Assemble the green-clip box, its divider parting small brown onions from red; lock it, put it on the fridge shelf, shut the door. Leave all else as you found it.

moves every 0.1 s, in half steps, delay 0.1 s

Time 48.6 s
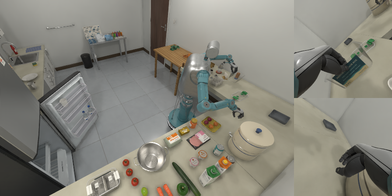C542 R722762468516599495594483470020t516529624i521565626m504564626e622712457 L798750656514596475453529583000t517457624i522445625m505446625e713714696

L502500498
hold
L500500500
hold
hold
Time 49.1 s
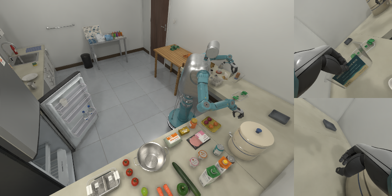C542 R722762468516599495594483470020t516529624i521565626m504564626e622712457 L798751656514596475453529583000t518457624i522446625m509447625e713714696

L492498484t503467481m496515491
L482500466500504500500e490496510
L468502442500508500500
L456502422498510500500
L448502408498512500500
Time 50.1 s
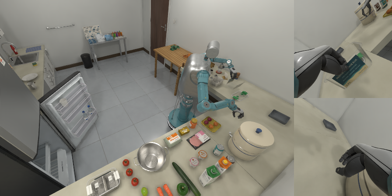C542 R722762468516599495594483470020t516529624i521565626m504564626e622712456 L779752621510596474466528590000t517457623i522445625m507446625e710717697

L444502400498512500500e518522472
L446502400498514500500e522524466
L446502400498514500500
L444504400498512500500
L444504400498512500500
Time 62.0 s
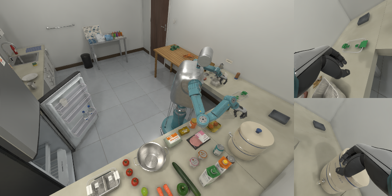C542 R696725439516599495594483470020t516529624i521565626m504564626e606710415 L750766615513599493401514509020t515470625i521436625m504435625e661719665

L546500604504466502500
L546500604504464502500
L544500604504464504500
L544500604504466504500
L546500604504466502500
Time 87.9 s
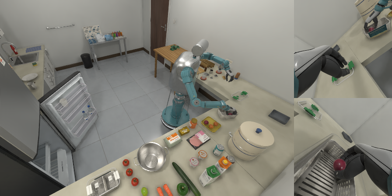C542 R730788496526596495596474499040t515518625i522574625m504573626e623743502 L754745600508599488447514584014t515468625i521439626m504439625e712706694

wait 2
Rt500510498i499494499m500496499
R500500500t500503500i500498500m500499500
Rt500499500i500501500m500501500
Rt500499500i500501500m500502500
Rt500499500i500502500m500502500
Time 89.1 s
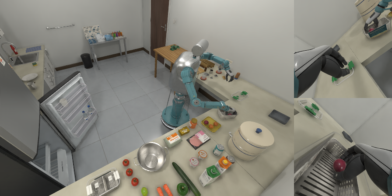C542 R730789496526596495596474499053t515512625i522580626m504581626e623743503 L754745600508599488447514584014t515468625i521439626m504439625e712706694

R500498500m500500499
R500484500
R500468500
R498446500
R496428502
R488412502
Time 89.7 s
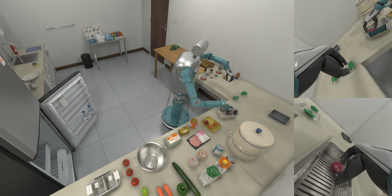C542 R730783496526596495596474499053t515513625i522580626m504581625e622742501 L754745600508599488447514584014t515468625i521439626m504439625e712706694

R474406500500502502500
R452416490502502506500
R430432480502502508500
R418442474502504510500
R412446472504504510500
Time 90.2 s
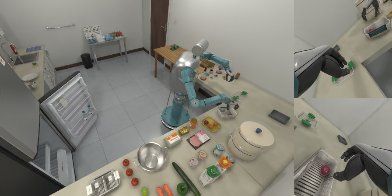C542 R720761494523597495597476497053t515513625i522581626m504581625e616738493 L754745600508599488447514584014t515468625i521439626m504439625e712706694

R410454470504504510500
R408464468504504510500
R404480466504504512500
R402496466504504512500
R402518468504504512500
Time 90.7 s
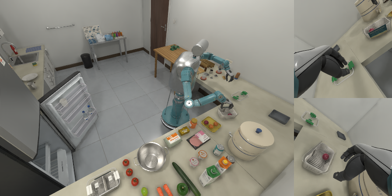C542 R696750486515599497599485493053t515513625i522581626m504581625e597731484 L754745600508599488447514584014t515468625i521439626m504439625e712706694

R406534468502504510500
R412548470502504510500
R416558470504504510500
R418562472504504510500
R422564472502504510500
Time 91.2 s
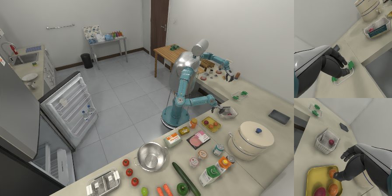C542 R671759479506600499599494489053t515513625i522581626m504581625e573720482 L754745600508599488447514584014t515468625i521439626m504439625e712706694

R436568478500502508500
R454572484500502506500
R474560492
R490542498
R498522500
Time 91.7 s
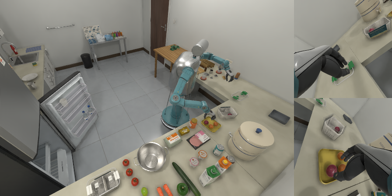C542 R656776474500600500599500487053t515513625i522581626m504581625e562718486 L754745600508599488447514584014t515468625i521439626m504439625e712706694

hold
R500502500
hold
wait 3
R500510498500494500500t500497500i500504500m500503500
R500522498500488500500
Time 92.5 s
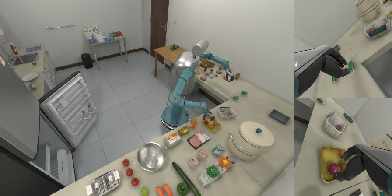C542 R656779474500600500599500486053t515513625i522581626m504581625e562719487 L754745600508599488447514584014t515468625i521439626m504439625e712706694

R500536498500488500500m500503500
R500544498500490500500
R500542500
R500534500
R500518500
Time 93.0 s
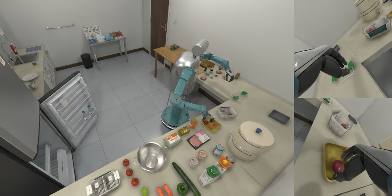C542 R656788473500600500600500495059t515510625i522584626m504584625e564722487 L754745600508599488447514584014t515468625i521439626m504439625e712706694

R500506500
hold
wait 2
Rt500506500i500495500m500495500
Rt500511500i500489500m500489500
Rt500512500i500488500m500488500
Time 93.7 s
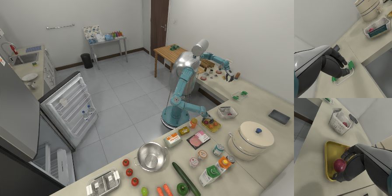C542 R656791473500600500600500495058t515511625i522584626m504584625e565723488 L754745600508599488447514584014t515468625i521439626m504439625e712706694

Rt500511500i500488500m500488500
Rt500501499i499499499m500502500
Rt501506499i499497499m500502500
Rt501509498i499496499m500502499
Ri500494499m500499499
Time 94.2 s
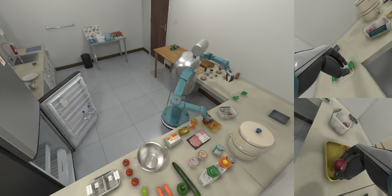C542 R656791473500600500600500495044t515517625i521576625m504575625e565723488 L754745600508599488447514584014t515468625i521439626m504439625e712706694

R500492500t501509498i500493499m500498499
R500476500t501510498i500492498m500497499
R502454500i499491498
R504432502t501512498i499490498m500495499e492466484
R516420508m500496500e502470482
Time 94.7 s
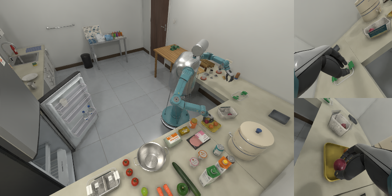C542 R656786473500600500600500495042t515519624i521576625m504575625e564720486 L754745600508599488447514584014t515468625i521439626m504439625e712706694

R534420516500500498500
R556428526500502494500
R572442536500502492500
R584454540500504492500
R590458542500504492500
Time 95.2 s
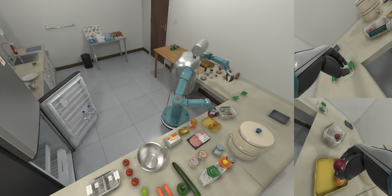C542 R667767478503600500600497494041t515519624i521575625m504574625e570719483 L754745600508599488447514584014t515468625i521439626m504439625e712706694

R592464546500502490500
R592470546500502490500
R592478546500504490500
R594486546500504490500
R596494548498504490500
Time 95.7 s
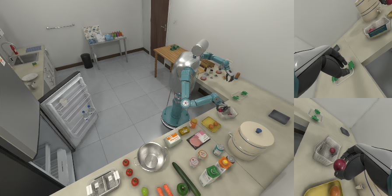C542 R691758490511599499599489491041t515519624i521575625m504574625e593733485 L754745600508599488447514584014t515468625i521439626m504439625e712706694

R596502546498504490500
R594508546500502492500
R594514546500502492500
R586524544498504490500t500513498i500490499
R572540536
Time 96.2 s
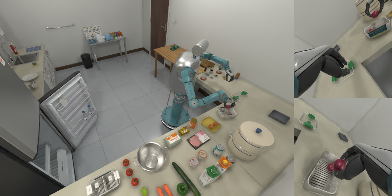C542 R717759502518598498598482488041t515519624i521575625m504574625e617740495 L754745600508599488447514584014t515468625i521439626m504439625e712706694

R546546524500502494500
R520542510
R504532500
R498516498
hold
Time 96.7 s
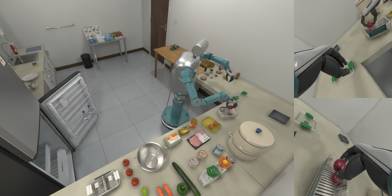C542 R728769508522597497597478487041t514519624i522575625m504574625e624743503 L754745600508599488447514584014t515468625i521439626m504439625e712706694

R500500500
hold
hold
R500500500
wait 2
R502516500
R504534502500502500500
R506552504
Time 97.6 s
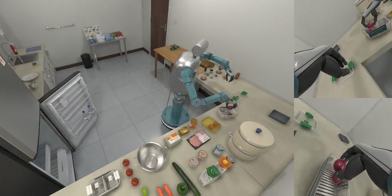C542 R728770508522597497596477487041t514519624i522575625m504574625e623743503 L754745600508599488447514584014t515468625i521439626m504439625e712706694

R506560506500504500500
R504562504
R502554502
R500542500
R498532500t502513498
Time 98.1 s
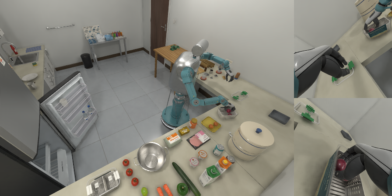C542 R730785509522597497596478484041t514519624i522575625m504574625e623747508 L754745600508599488447514584014t515468625i521439626m504439625e712706694

R498518500
hold
hold
Rt502510499i499493499
Rt500503500i500498500m500499500
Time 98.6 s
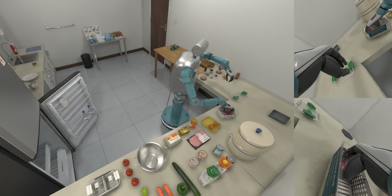C542 R729789508522597497596477484041t515519624i522575625m504574625e623747509 L754745600508599488447514584014t515468625i521439626m504439625e712706694

Rt500499500i500501500m500501500
Rt500499500i500501500m500502500
Rt500498500i500502500m500502500
Rt500498500i500502500m500503500
Rt500495500i500505500m500505500
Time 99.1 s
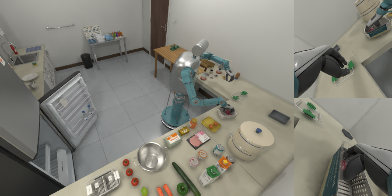C542 R729789508522597497596478484045t515516624i522577626m504576625e623747509 L754745600508599488447514584014t515468625i521439626m504439625e712706694

Rm500505500
hold
hold
R502496500
R502484500
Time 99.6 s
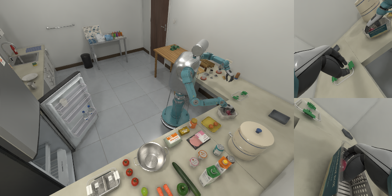C542 R729789508522597497596478484055t514512624i522582626m504582625e623747509 L754745600508599488447514584014t515468625i521439626m504439625e712706694

R500468500
R498446498
R496428496
R488414488
R476410480500500504500
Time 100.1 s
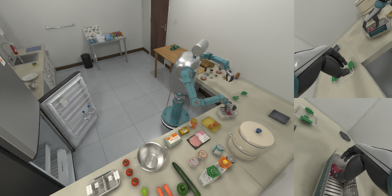C542 R729776508522597497596477484055t514512624i522582626m504582625e623746507 L754745600508599488447514584014t515468625i521439626m504439625e712706694

R456426462500504506500
R436450446500506510500
R424468438500506512500
R420476434500508512500
R420488434502508512500
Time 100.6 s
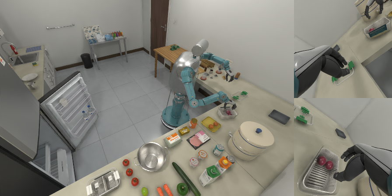C542 R714761496515599496597484480055t514512624i522582626m504582625e616741496 L754745600508599488447514584014t515468625i521439626m504439625e712706694

R420500434502508512500
R420514434500508512500
R422526434500508512500
R424536436500508512500
R428542440500506510500
